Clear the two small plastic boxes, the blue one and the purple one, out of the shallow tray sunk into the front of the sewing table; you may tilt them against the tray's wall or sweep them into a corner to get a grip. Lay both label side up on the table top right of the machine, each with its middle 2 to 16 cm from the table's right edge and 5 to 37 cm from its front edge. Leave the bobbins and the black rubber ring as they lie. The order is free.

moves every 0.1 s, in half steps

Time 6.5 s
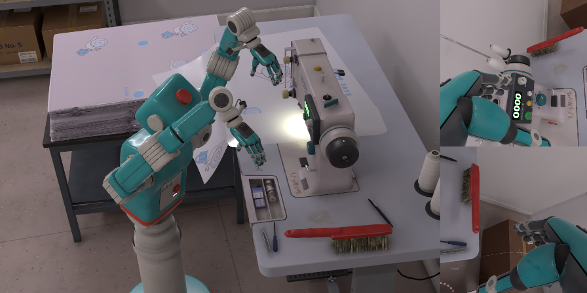C538 R506770582500600500578500437063t510492581i514569582m503570583r492570580l481569568e448763582 L517750638500600500422500563063t510508581i514431582m503430583r492430580l481431568e488758674

R496500500 L496500500
R496494500 L496494500
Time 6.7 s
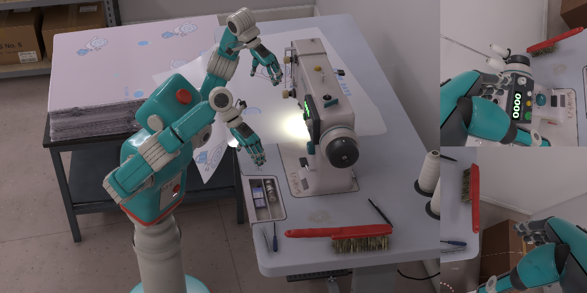C538 R506770582500600500578500437063t510492581i514569582m503570583r492570580l481569568e448763581 L517750638500600500422500563063t510508581i514431582m503430583r492430580l481431568e488758674

R494482502e505490502 L496482502e499484498
R494468502499500498500e503474501 L494468502e497468503
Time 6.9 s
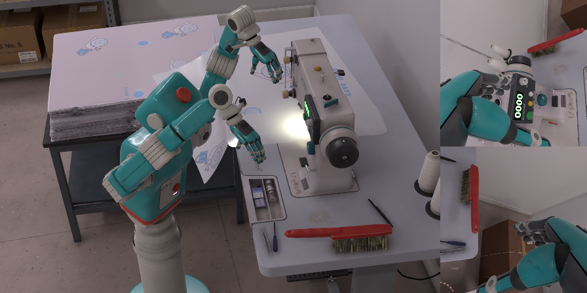C538 R506767582500600500578500437063t510492581i514569582m503570583r492570580l481569568e448762582 L517747639500600500422500563063t510508581i514431582m503430583r492430580l481431568e487757674

R494456500e504464505 L494456502499500498500e494456500
R496448500e508464518 L496446500e492450486
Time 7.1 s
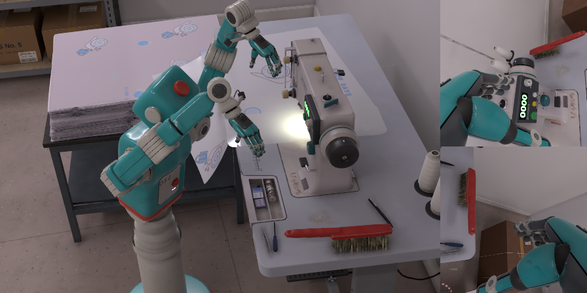C538 R506762583501600500578499437063t510492581i514569582m503570583r492570580l481569568e448758583 L516742639500600499422501563063t510508581i514431582m503430583r492430580l481431568e486752674

R496450500e509462520 L497448499e495452483
R496458500e505464513 L497456499e498456490
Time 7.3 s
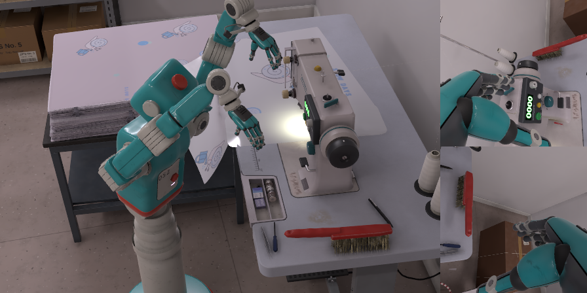C538 R505756582501600500578499437063t510492581i514569582m503570583r492570580l481569568e448753585 L517737639500600500422501563063t510508581i514431582m503430583r492430580l481431568e485747672

R497460499e506466508 L496460500e500460496
R497458499e507466512 L496458500e506460493
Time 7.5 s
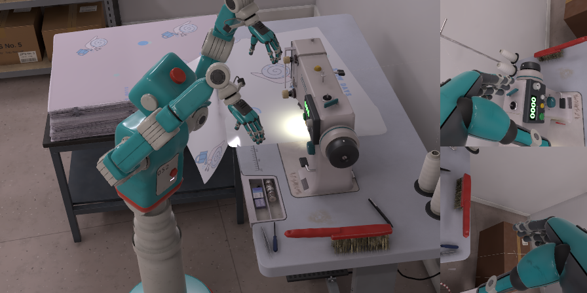C538 R506752582501600500578499437063t510492581i514569582m503570583r492570580l481569568e449749586 L516732639500600500422501563063t510508581i514431582m503430583r492430580l481431568e485742672

R496460500e504464509 L497458499e505460496
R496462500e502464506 L497460499e501460497
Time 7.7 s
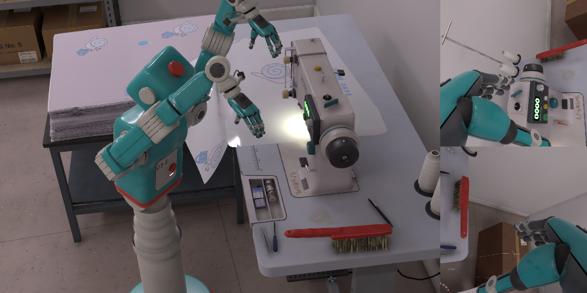C538 R506747582501600500578499437063t510492581i514569582m503570583r492570580l481569568e449745587 L517728639500600499422501563063t510508581i514431582m503430583r492430580l481431568e485738672

R496462500e503464507 L497460499e501460497
R496462500e506464508 L497462499e503460497
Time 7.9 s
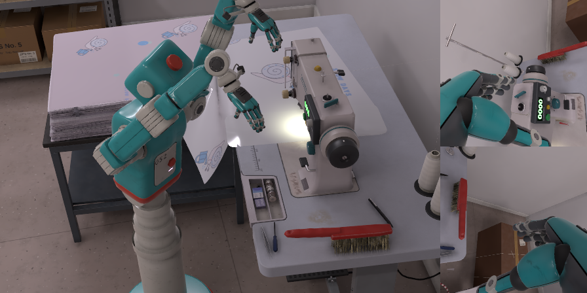C538 R506743582501600500578499437063t510492581i514569582m503570583r492570580l481569568e449741587 L517723639500600500422501563063t510508581i514431582m503430583r492430580l481431568e485733672

R497468499e503466501 L497468499e497460503
R497482499e500474489 L499480498e500470511
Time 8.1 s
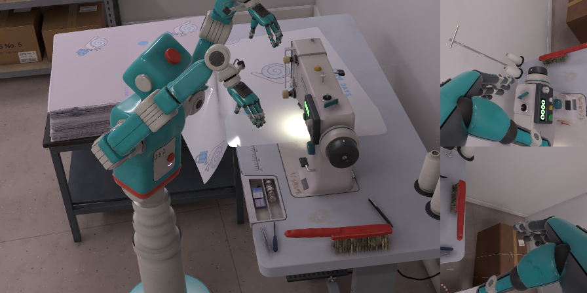C538 R506740582501600500578499437063t510492581i514569582m503570583r492570580l481569568e449737588 L517720639500600500422500563063t510508581i514431582m503430583r492430580l481431568e485729673

Re502490490 L497492499500500500500e504486505
Le505498496
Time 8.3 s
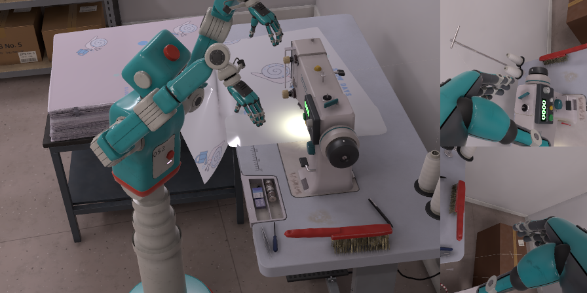C538 R506740582501600500578499437063t510492581i514569582m503570583r492570580l481569568e448735586 L517720638500600500422500563063t510508581i514431582m503430583r492430580l481431568e485727674

hold
R494498500500500500500
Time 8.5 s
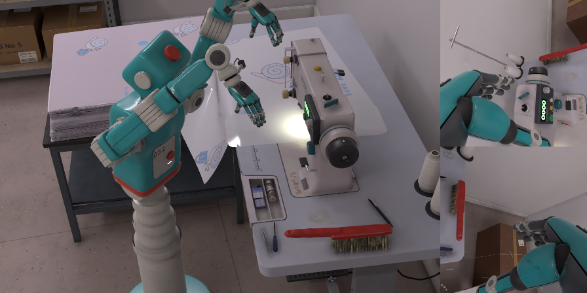C538 R506740582501600500578499437063t510492581i514569582m503570583r492570580l481569568e448736586 L517720638500600500422500563063t510508581i514431582m503430583r492430580l481431568e485727674

hold
hold
R496500500 Lr500503501
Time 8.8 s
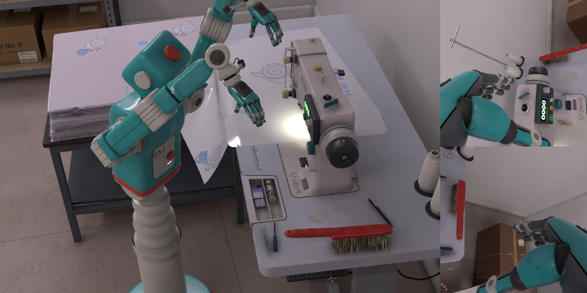C538 R506740582500600500578499437063t510492581i514569582m503570583r492570580l481569568e449735586 L517720638500600500422500563063t510508581i514431582m503430583r492430580l481431568e485727674

Li501500500m501500500r500518499l501510504
Lr501539485l503531501
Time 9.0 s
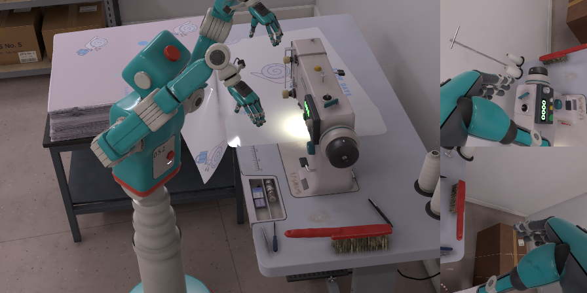C538 R506740582500600500578500437063t510492581i514569582m503570583r492570580l481569568e449736587 L517720638500600500422500563063t510508581i514431582m503430583r492435581l482433568e485727674

Li502500500r502540468l505542485
Lm501500500r501524467l504532470
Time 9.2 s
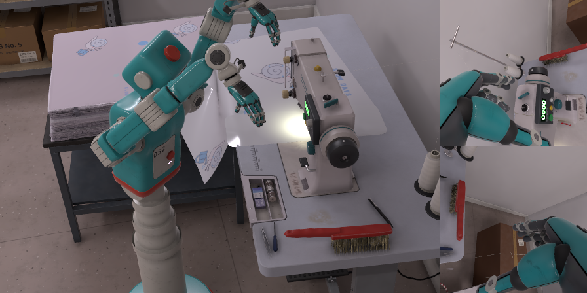C538 R506740582500600500578500437063t510492581i514569582m503570583r492570580l481569568e449736587 L517720638500600500422500563063t510508581i515431582m503430583r493466568l484460569e485727674

Lr501508478l502514471
Lr500500491
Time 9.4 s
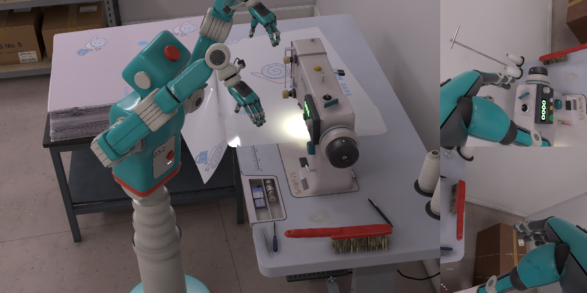C538 R506740582500600500578500437063t510492581i514569582m503570583r492570580l481569568e449736587 L517720638500600500422500563063t510508581i516431582m504430583r493473548l486475545e485727674

hold
L497506499t500493501i500507501m500509500r500500498l500500498
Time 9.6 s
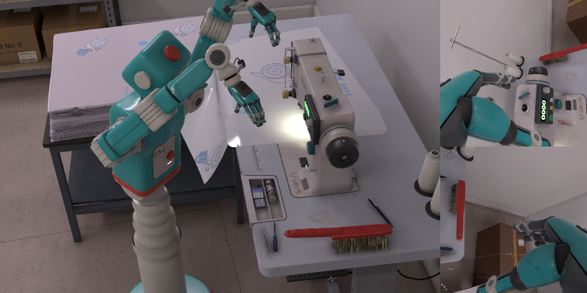C538 R506740582500600500578500437063t510492581i514569582m503570583r492570580l481569568e449736587 L517720638500600500422500563063t510508581i516431582m504430583r493473545l486474541e485727674

L498522501502504499500m500511500
L497542503501508497500m500505500r500500499
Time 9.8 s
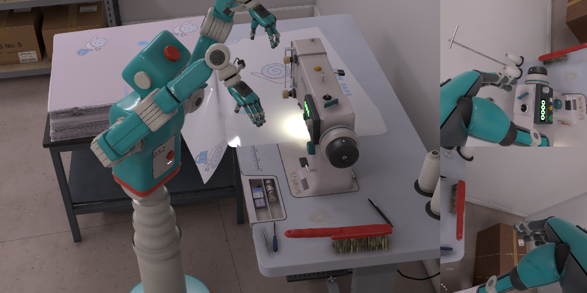C538 R506740582500600500578500437063t510492581i514569582m503570583r492570580l481569568e449736587 L517722638500600500423500564056t510503582i516436583m504437583r493474544l486474540e485729676

L498560505499512498500t500496500i500504500m500504500
L498574505501514497500t500496500i500503500
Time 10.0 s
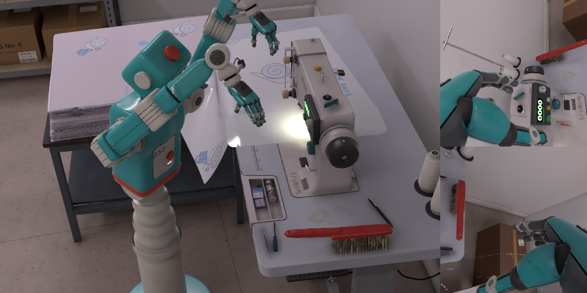C538 R506740582500600500578500437063t510492581i514569582m503570583r492570580l481569568e449736587 L517729639501600500426501567052t510501582i516438583m504439583r493474544l486474540e488733683

L499588503500516496500t500498500i499500500m500502500
L497596503500520496500t500485500i499506500m500508499r500500499l500500499
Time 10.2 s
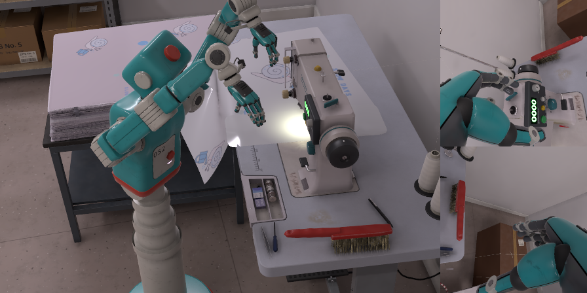C538 R506740582500600500578499437063t510492581i514569582m503570583r492570580l481569568e449736587 L518738639503600500430502571048t510498582i516440583m504441583r493474544l486474539e490739689

L498600505500520496500t500497500i500501500m500502500l500499500
L498600505500520496500t501485499i500507500m500508499r500500499l500500499
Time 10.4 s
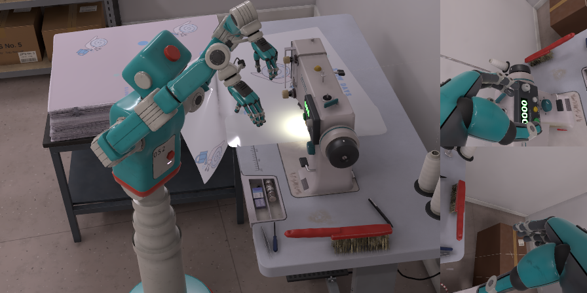C538 R506740582500600500578500437063t510492581i514569582m503570583r492570580l481569568e449736586 L518749640505600500435503576037t510491583i515443583m504445582r493474543l486474539e494747694

L497600503502520495500t500506499i501498499m500496500r500500501l500500501
L497600503502520495500r500500501
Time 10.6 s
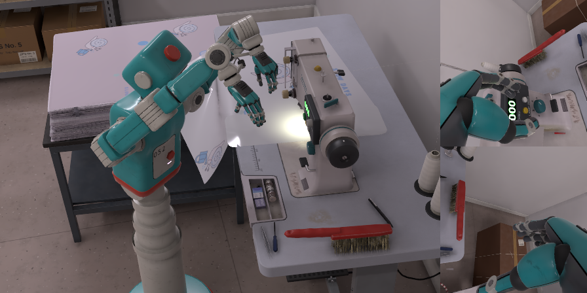C538 R506740582500600500578500437063t510492581i514569582m503570583r492570580l481569568e449736586 L518760641506600500441504581033t511488582i515444583m504446582r493474543l486474539e496756698

L498600505500520496500i500497500
L500600504500520496500
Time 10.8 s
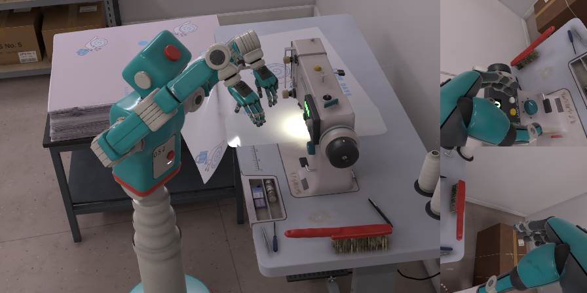C538 R506740582500600500578500437063t510492581i514569582m503570583r492570580l481569568e449736586 L518772641508600499448505585044t510495582i516441582m504442582r493474544l486474540e498767700

L500602504500518496500t500502500
L497600499500518496500e487596501
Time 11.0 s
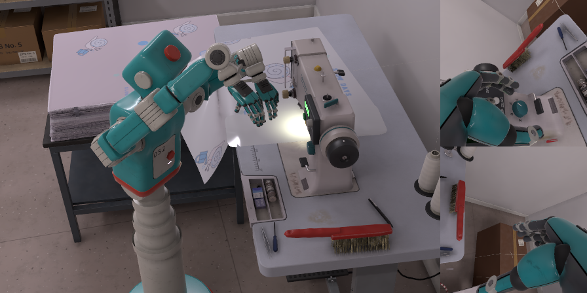C538 R506740582500600500578500437063t510492581i514569582m503570583r492570580l481569568e449735586 L519783641510599499454506589046t510497582i516441583m504441582r493474544l486474540e499779700

L494598485502520495500
L490594472502520495500
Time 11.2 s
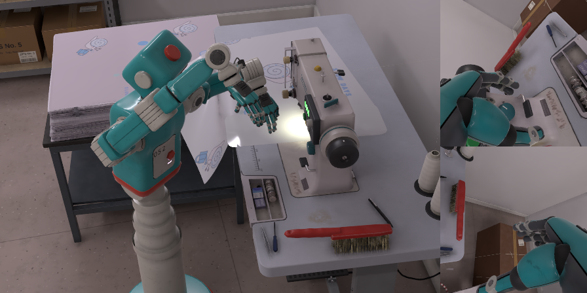C538 R506740582500600500578500437063t510492581i514569582m503570583r492570580l481569568e448735586 L519794640512599499461506592046t510497582i515441583m504441582r493474544l486474540e496788700

L490588456500518496500
L490574450500516496500
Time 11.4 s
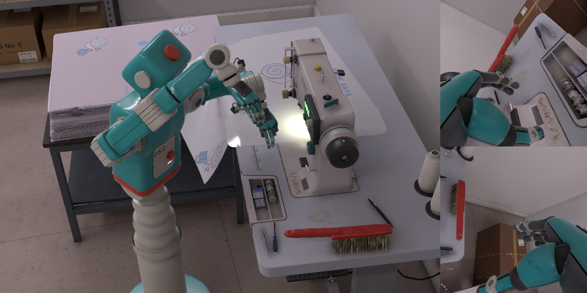C538 R506740582500600500578499437063t510492581i514569582m503570583r492570580l481569568e448735586 L518804635513599498467506594046t510497582i515441583m504441582r493474544l486474540e495790700

L488552455500514496500
L490534465499510498500e524456490
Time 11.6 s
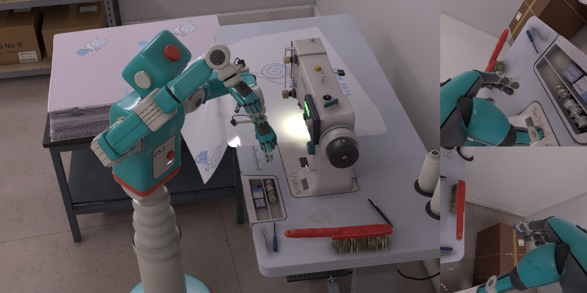C538 R506740582500600500578500437063t510492581i514569582m503570583r492570580l481569568e448735586 L517810630515599498473506596046t510497582i515441583m504441582r493474544l486474540e497786699

L492526471499508498500e523482482
L492526471501508497500e517530473
